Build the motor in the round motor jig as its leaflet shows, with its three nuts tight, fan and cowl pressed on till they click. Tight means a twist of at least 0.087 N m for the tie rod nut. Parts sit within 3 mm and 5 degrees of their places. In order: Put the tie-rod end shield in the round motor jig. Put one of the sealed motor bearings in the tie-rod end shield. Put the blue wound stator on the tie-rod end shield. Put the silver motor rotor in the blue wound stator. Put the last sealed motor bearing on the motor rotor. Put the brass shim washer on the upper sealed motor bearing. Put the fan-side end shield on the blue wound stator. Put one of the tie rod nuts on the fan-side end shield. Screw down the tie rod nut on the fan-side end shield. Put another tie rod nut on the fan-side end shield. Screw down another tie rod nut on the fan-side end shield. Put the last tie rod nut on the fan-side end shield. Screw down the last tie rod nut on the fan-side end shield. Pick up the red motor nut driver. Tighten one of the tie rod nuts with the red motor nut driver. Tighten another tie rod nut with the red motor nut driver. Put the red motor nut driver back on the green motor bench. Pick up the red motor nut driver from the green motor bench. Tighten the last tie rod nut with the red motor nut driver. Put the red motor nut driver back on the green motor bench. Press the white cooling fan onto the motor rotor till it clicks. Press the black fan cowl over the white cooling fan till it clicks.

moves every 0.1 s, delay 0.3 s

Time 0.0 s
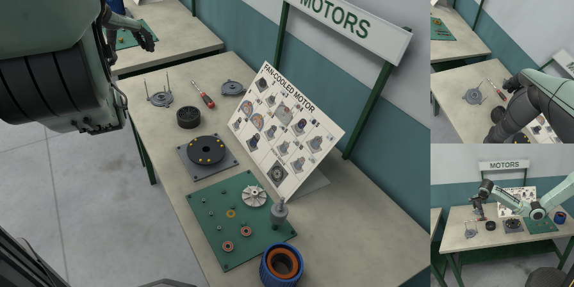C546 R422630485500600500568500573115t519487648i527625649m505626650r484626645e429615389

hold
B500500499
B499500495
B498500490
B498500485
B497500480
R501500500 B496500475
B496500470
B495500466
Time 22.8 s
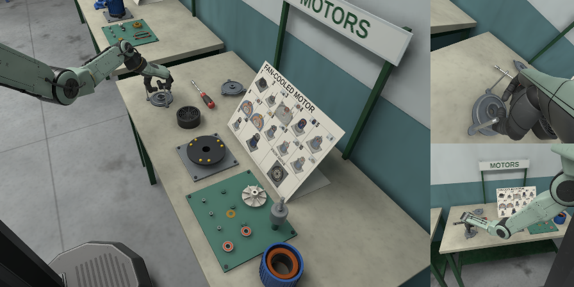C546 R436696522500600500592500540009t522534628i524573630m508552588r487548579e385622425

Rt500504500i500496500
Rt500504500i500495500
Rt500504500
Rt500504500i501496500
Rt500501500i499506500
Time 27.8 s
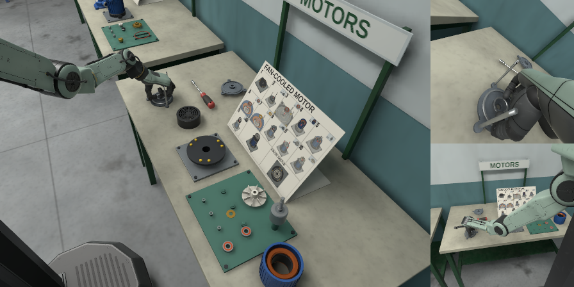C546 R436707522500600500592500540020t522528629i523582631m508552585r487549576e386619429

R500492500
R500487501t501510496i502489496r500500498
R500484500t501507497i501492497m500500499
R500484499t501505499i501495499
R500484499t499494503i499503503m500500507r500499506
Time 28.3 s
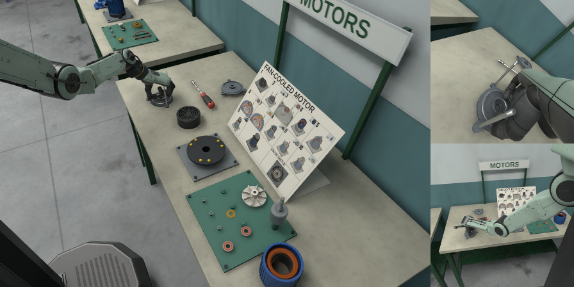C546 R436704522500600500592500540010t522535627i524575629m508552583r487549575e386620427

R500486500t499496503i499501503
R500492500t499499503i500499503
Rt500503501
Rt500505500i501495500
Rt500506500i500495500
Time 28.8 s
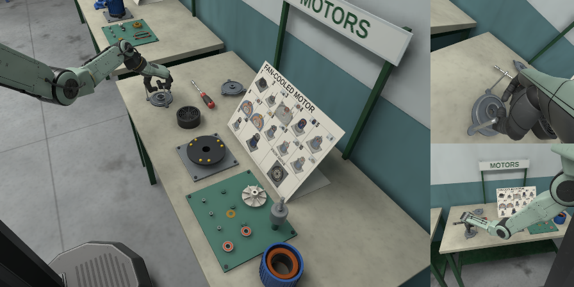C546 R436696522500600500592500540008t522535628i524572630m508552589r487548579e385622425

Ri500495500
Rt500504500i500495500
Rt500504500
Rt500498500i499507500
Rt500494500i499512500
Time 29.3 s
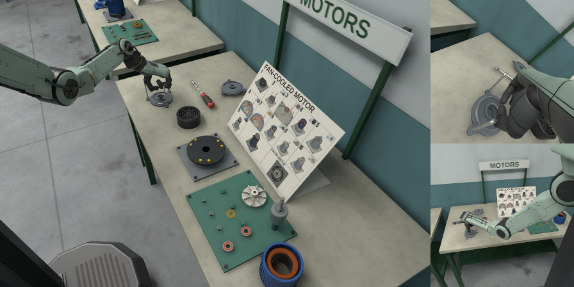C546 R436696522500600500592500540000t522542629i525565631m508552590r487548579e385622425

Rt500490500i498514500
Rt500489500i499512500
Rt500489500i499511500
Rt500489499i499511499
Rt500491500i499508499
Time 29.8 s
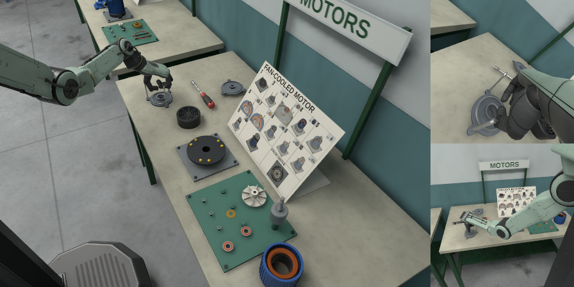C546 R436696522500600500592500540008t522537629i524576631m508552590r487548579e385622425

Ri499505500
hold
hold
hold
hold
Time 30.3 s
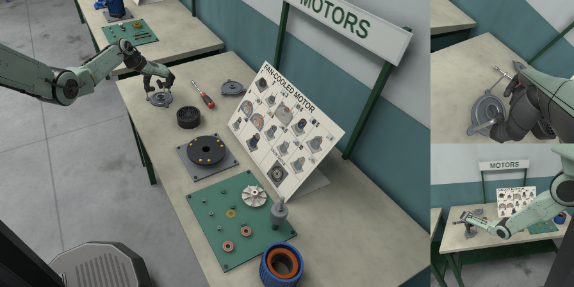C546 R436696522500600500592500540029t522523629i522589631m508552590r487548579e385622425

R500489500
R500478500500501500500
R499467499
R499466499
R500490500500500500500
R500520501
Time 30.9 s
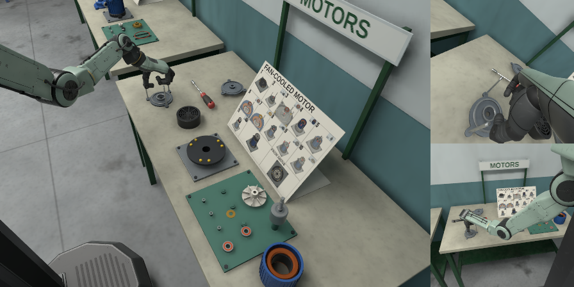C546 R436687522500600500592500539029t522523629i522590631m508552590r487548579e384623424

R500536500
R500536501
R500530500
R500524499
R500518499
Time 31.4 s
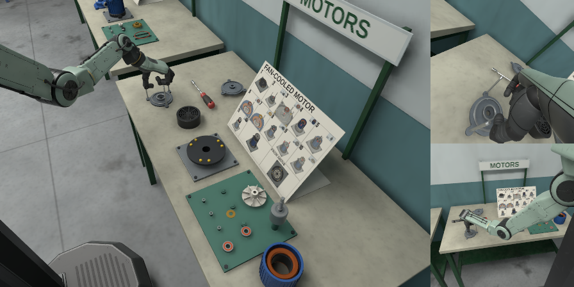C546 R436695522500600500592500539029t522523629i522590631m508552590r487548579e385622425

R500513500
R500512500
R500511500
R500506500
hold
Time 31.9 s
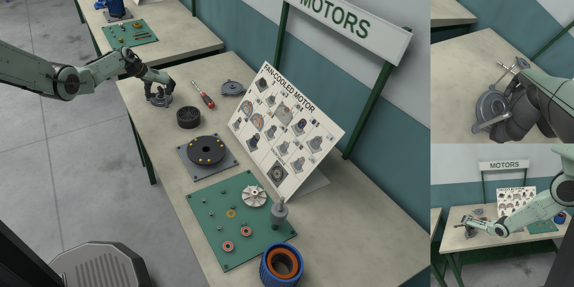C546 R436705522500600500592500539029t522523629i522590631m508552590r487548579e386619428

hold
Rt500501500i500499500
Rt500504500i500496500
Ri501495500
Rt500505500i501495500
Rt500504500i501495500
Ri500495500
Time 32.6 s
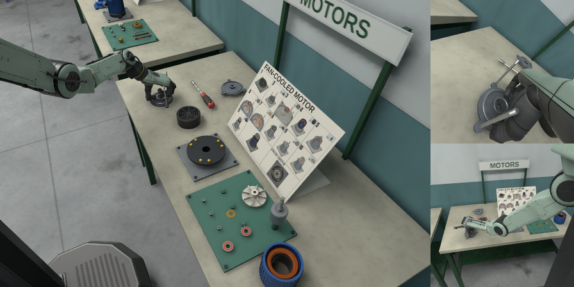C546 R436707522500600500592500539026t522525629i522587631m508552590r487548579e386619429

Rt500498499i500495500
Rt500502498i500497498m500500499r500500499
Rm500500497r500500498
Rt500505499i500497499
Ri501495499m500500497r500501498
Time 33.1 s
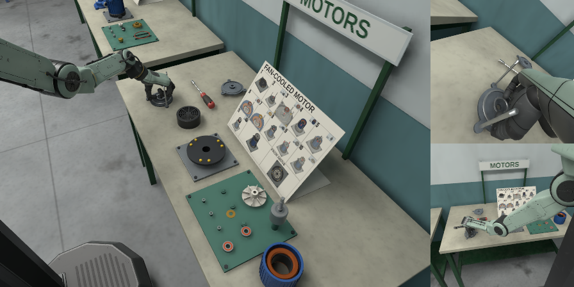C546 R436707522500600500592500539021t522527629i523582631m508552590r487548579e386619429

R500500500t500504499m500500498r500501498
R500499500t500505498i501494498m500500498
Ri501493498r500500498
R500498500t500507497i501492497m500500498
R500497500
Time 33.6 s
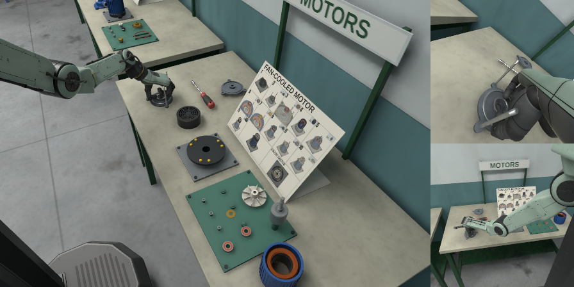C546 R435707522500600500592500539020t522528629i523582631m508552586r487549576e386619429

R500496500t501508497i502491496r500500499
R500492500
R500487501t501509497i502489496m500500499
R500484500t500507498i501493498r499500499
R500484499t500505499i500495500m500500499
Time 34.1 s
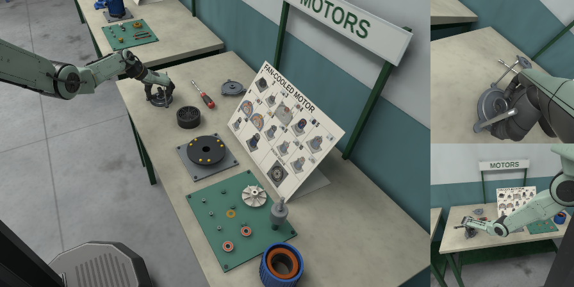C546 R435706522500600500592500539019t522529629i523582631m508552584r487549574e385620428

R500484499t499496503i499503504m500500507r500499506
R500486500t499497503i499500504
R500492500t499501502i500498502
hold
Rt500505500i501495500
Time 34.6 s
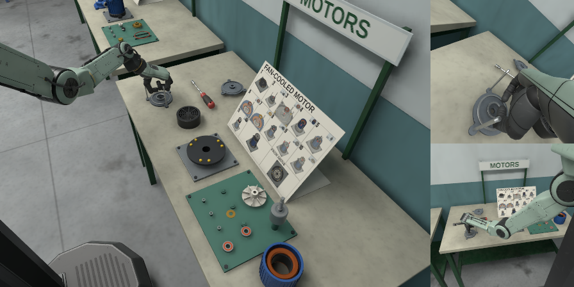C546 R435697522500600500592500539006t523537628i524572629m508552586r486548577e385622425

Rt500505500i500495500
Rt500505500
Rt500504500i500495500
Rt500499500i499505500
Rt500495500i499509500
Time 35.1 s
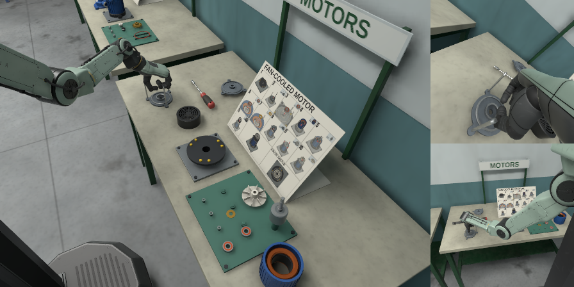C546 R435696522500600500592500539000t522542629i525566631m508552590r487548580e385622425

Rt500491500i498513500
Rt500489500i498512500
Rt500489500i499511500
Rt500489500i499511499
Rt500490502i499509500
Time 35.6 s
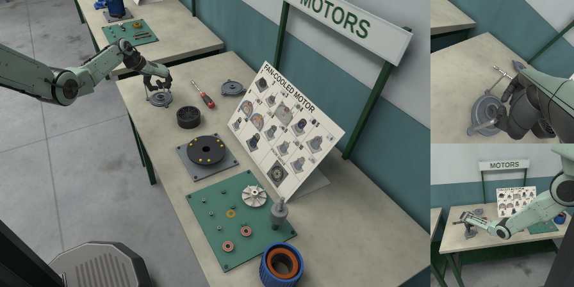C546 R435696522500600500592500539007t522538629i524575631m508553590r487548580e385622425

Rt500494500i499506500
hold
hold
hold
hold
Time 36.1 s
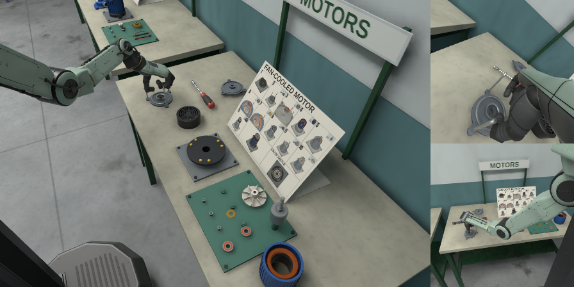C546 R435696522500600500592500539028t522523629i522589630m508553590r487548580e385622425

R500507500
R500514500
R500515500
R500513500
R499511500
R499510500
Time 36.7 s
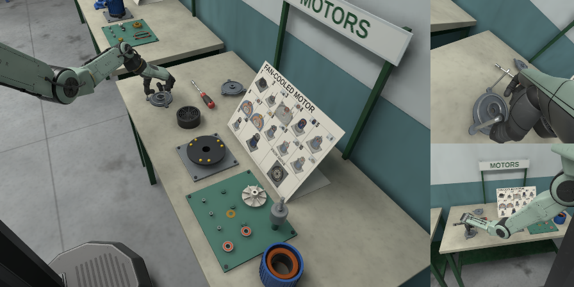C546 R435701522500600500592500539029t522523629i522590630m508553590r487548580e385621426

R500509500
R500509499
R500505500
R500501500
hold
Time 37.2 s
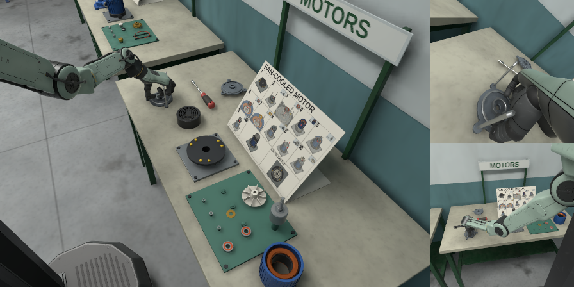C546 R435706522500600500592500539029t522523629i522590630m508553590r487548580e386619429

hold
Rt500501500i500498500
Rt500504500i501495500
Rt500505500
Rt500505500i501495500
Ri500495500
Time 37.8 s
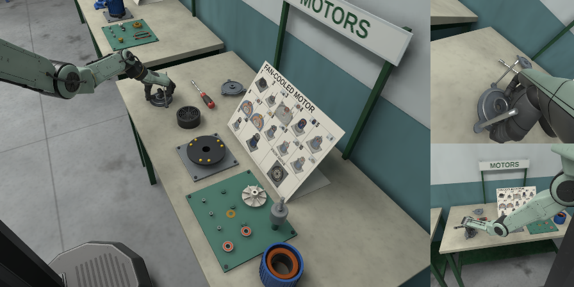C546 R435707522500600500592500539026t522525629i522588630m508553590r487548580e386619429

Rt500498500i500495500
Ri500498500
Rt501507498i502492497m500500498r500500498
Rt501514496i502487494m500499496r500500496
Rt501513496i502488495
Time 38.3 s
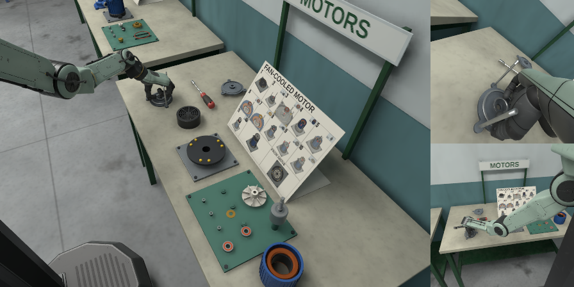C546 R435707522500600500592500539021t522527629i523582631m508553590r487548580e386619429

Rt501515495i502486494m500500496r500500496
Ri503485494m500500496r500500497
Rt501516494i503484493m500500496r500500497
Rm500500496r500501497
hold
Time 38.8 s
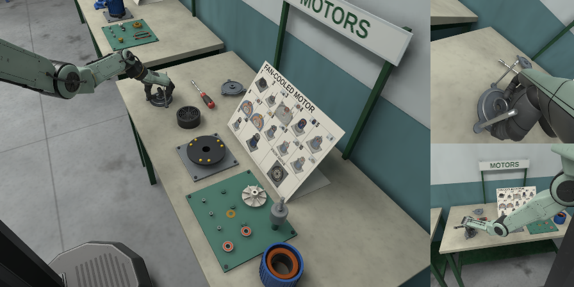C546 R435706522500600500592500539020t522528629i523582631m508552584r487548574e386619429

Rt501517494i503482492m500501498r500501498
hold
Rt501518493i503481491m500501498r500501498
hold
R500500500t502519492r500501499
Rt502520492i504480490
R500499500
R501498500t502521491i504479489m500500499r500501499
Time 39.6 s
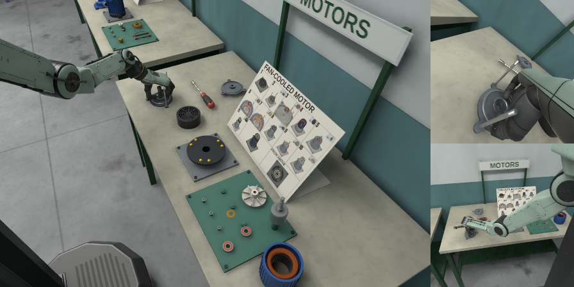C546 R435706522500600500592500539020t522528629i523582631m508553578r487550570e386619429

hold
R500497500t502522491i504478489
hold
R500497501t502523490i505477488m500501499r500500499
hold
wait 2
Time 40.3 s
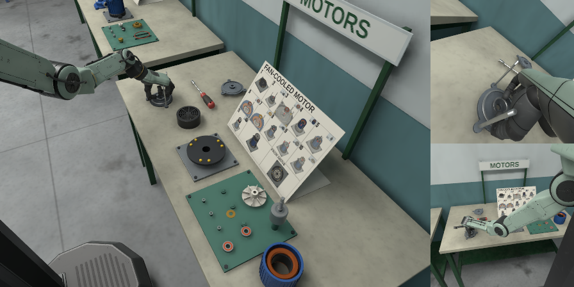C546 R435706522500600500592500539020t522528630i524582631m508554577r487551569e386619428

R500497500
R500496500t503524489i501477487m500500499
R500495500
R500494500
R500494499
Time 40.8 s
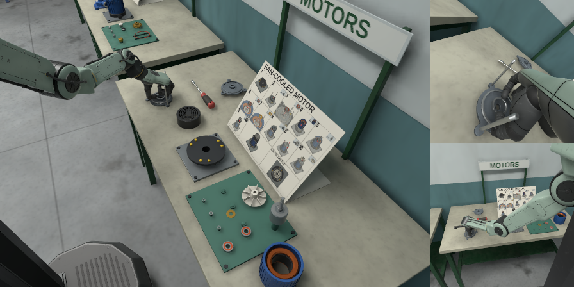C546 R435706522500600500592500539020t522528630i526581632m508554576r487551568e385619428

R500493499
R500491499
R500490500
R500487500
R500486500
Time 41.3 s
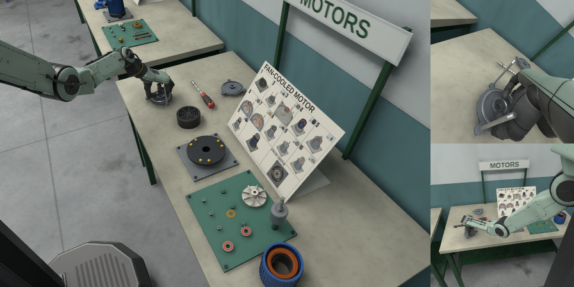C546 R435703522500600500592500539020t522528630i525581632m508554576r487551568e385620427

R500489500
R500492499
Rt504524489
R500497500
hold
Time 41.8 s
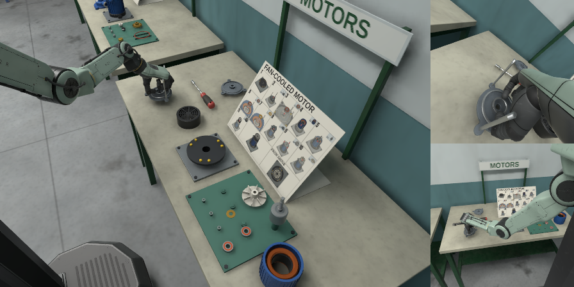C546 R435698522500600500592500539020t522528630i525581632m508554576r487551568e385622425

hold
R502496496
R504494492500501500500
R506493488500503500500
R509491485501504500500
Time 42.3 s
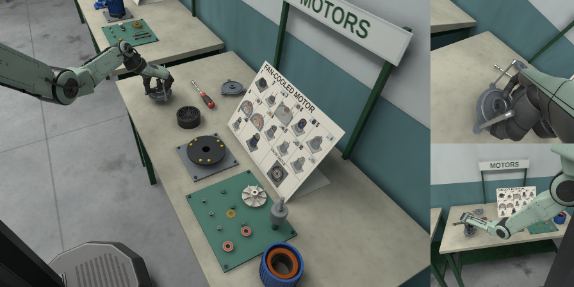C546 R436697521500600500592500539021t523528630i525581632m508554576r487551568e385622425

R510490483501504500500
R510491482500503500500
R510491482500503500500
R510492482500504501500
R510492482500504501500
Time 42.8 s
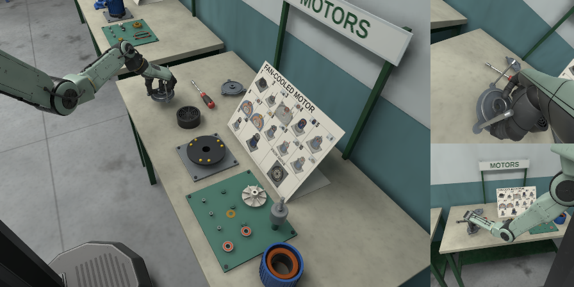C546 R440694513500600501594500534021t523528630i525581632m508554576r487551568e385627418

R511492482500503500500
R512494481500504500500
R511495480500504500500
R511496480500504500500
R511497480500504500500
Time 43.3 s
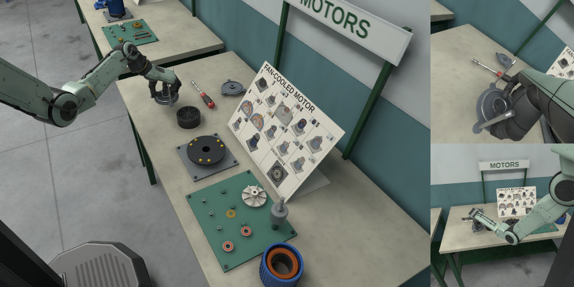C546 R446691503499600501596500527021t523528630i525581632m508554576r487551568e385631411

R511496481500504500500
R511496480499504500500t504525489i502477488
R512496480500504499500
R512496480500504500500
R511496480500504500500
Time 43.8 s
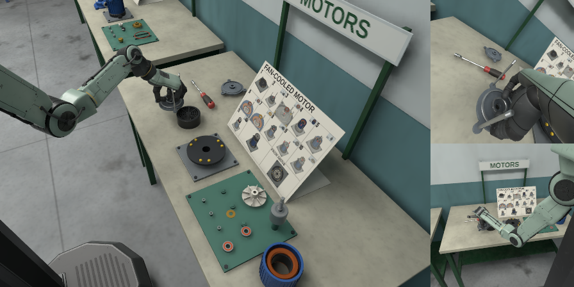C546 R453690493499600501598500519021t524528630i525581632m508554576r487551568e386633405

R511495481500504500500
R511497480500504500500
R511497480500504500500
R511496480500504500500
R511496480500504500500
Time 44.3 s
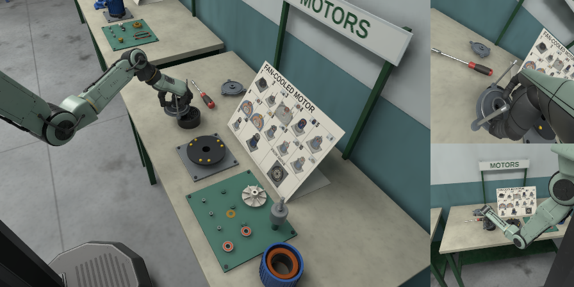C546 R459688482500600501599500512020t526528630i524582632m508554576r487551568e386636399

R512497479500504500500
R512496480500504500500t501524488
R511495481500504499500
R511496481500504499500
R511497480500504500500
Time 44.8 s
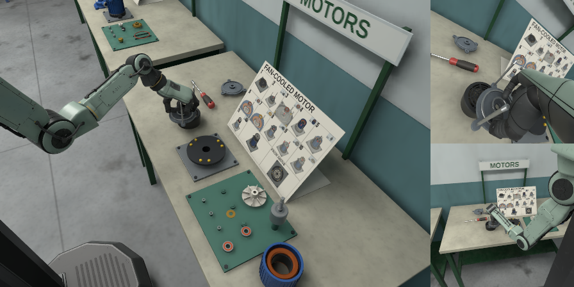C546 R466687471499600502600501504020t526528630i524582632m508554576r487551568e387637394

R511496480500504500500
R512496480500504500500
R511496480500504500500
R511496480500504500500
R511496480500504500500
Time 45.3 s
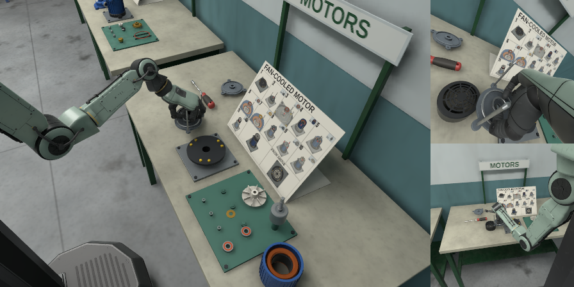C546 R472686460500600502600500497020t526529630i524582632m508554576r487551568e387638390

R511496480500504500500
R511496480500504499500
R511496481500504499500t500524489i503476487
R512496480500504500500
R512496480500504500500
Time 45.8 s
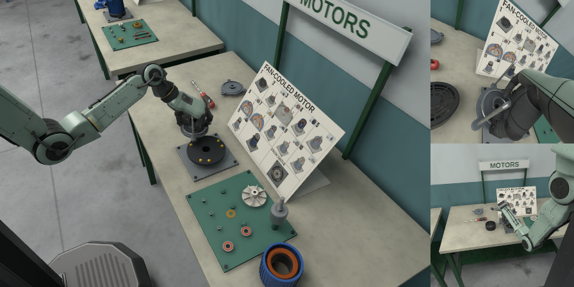C546 R479685449500600502599500489020t526529630i524582632m508554576r487551568e387639386

R511496481500504500500
R510496482500504500500
R509496483500504500500
R507497486
R505497491500502499500
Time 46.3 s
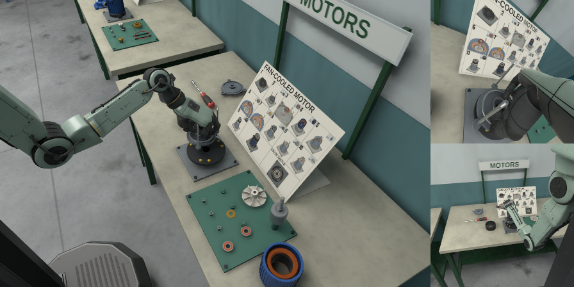C546 R485684439500600502598501482020t525529630i522582632m508554576r487551568e389639384

hold
Rt499523489
hold
hold
R500501500500499500500
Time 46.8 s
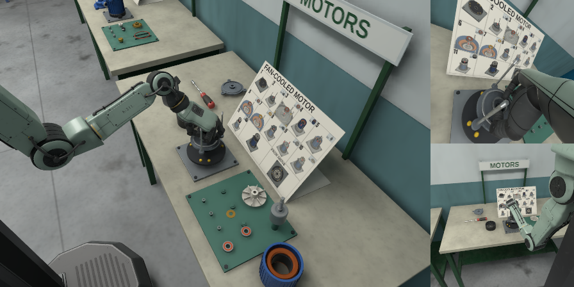C546 R487684434500600503598500478020t525529630i523582632m508554576r487551568e389639383

R500505499501497500500
R500508499501496499500
R500509500501496498500
R500509500501495498500
R501509500501495499500
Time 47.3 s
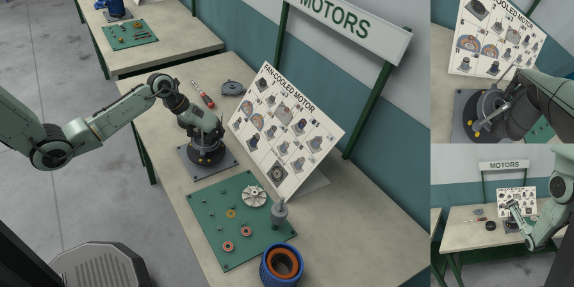C546 R488687434501600503598500482020t524529630i522582632m508554576r487551568e388640382

R501507500501496499500
R500505500
R499502499500499499500
hold
hold
